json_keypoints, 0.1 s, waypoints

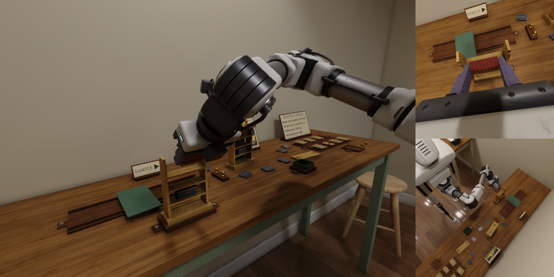R 603 340 994, 77 -2 -64, -2 -100 0, 51. Base. Camera 222 537 1142, 82 -52 -25, -54 -84 -4
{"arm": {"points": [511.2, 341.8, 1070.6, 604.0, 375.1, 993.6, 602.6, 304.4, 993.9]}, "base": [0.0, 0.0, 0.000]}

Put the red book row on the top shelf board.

{"arm": {"points": [530.6, 339.9, 1056.2, 622.5, 369.6, 978.7, 622.0, 308.9, 978.7]}, "base": [0.0, -0.5, 0.000]}
